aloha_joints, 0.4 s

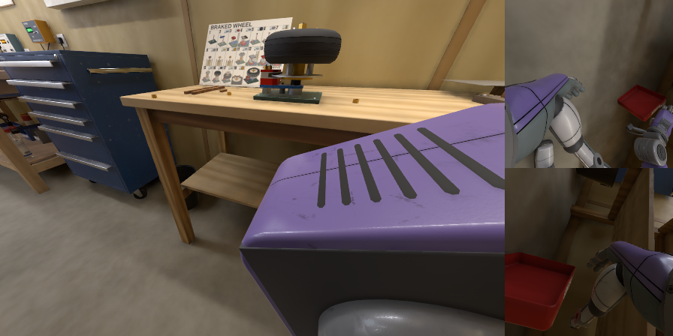R joints 20 19 5 73 107 63 -121, 262 -566 229, -39 -85 -35, 88 -46 13, 89, tips 15 -5 124, 24 99 126, 6 99 126, -10 40 66. L joints 63 -3 -29 50 63 -76 45, 400 -127 248, -66 -75 0, -26 22 94, 96, tips 15 26 115, 22 -118 116, 4 -119 117, -12 -120 113. Torso joints 18. Base. Head -69 31. Camera 239 -84 910, 31 -80 -52, -93 -36 0
[1.098, -0.055, -0.507, 0.879, 1.101, -1.333, 0.780, 1.00, 0.015, 0.026, 0.115, 0.022, -0.118, 0.116, 0.004, -0.119, 0.117, -0.012, -0.120, 0.113, 0.353, 0.335, 0.086, 1.276, 1.875, 1.097, -2.113, 0.92, 0.015, -0.005, 0.124, 0.024, 0.099, 0.126, 0.006, 0.099, 0.126, -0.010, 0.040, 0.066, 0.018, 0.000, 0.000, 0.000, -1.200, 0.549]

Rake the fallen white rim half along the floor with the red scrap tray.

[1.098, -0.055, -0.508, 0.879, 1.100, -1.333, 0.780, 1.00, 0.014, 0.027, 0.115, 0.022, -0.118, 0.115, 0.004, -0.119, 0.117, -0.012, -0.120, 0.113, 0.136, 0.458, 0.065, 1.414, 1.884, 0.894, -2.069, 0.93, 0.015, -0.005, 0.124, 0.024, 0.098, 0.126, 0.006, 0.099, 0.126, -0.010, 0.040, 0.066, 0.018, 0.000, 0.000, 0.000, -1.199, 0.549]
